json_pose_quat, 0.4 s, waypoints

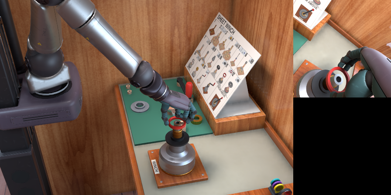R 456 -152 215, 2 0 -100, 100 0 2, 52, tips 15 12 124, 24 78 125, 6 79 125, -10 41 58, -22 41 52. Base. Camera 206 -1041 954, 14 81 -57, 98 -19 -3
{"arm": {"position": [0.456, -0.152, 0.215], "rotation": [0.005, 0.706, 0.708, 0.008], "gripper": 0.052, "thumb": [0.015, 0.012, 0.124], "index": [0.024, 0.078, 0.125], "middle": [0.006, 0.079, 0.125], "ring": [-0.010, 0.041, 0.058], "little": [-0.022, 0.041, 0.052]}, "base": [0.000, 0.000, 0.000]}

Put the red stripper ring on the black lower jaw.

{"arm": {"position": [0.457, -0.153, 0.180], "rotation": [0.005, 0.707, 0.707, 0.005], "gripper": 0.039, "thumb": [0.016, 0.020, 0.124], "index": [0.024, 0.075, 0.125], "middle": [0.006, 0.076, 0.125], "ring": [-0.010, 0.040, 0.059], "little": [-0.021, 0.040, 0.053]}}
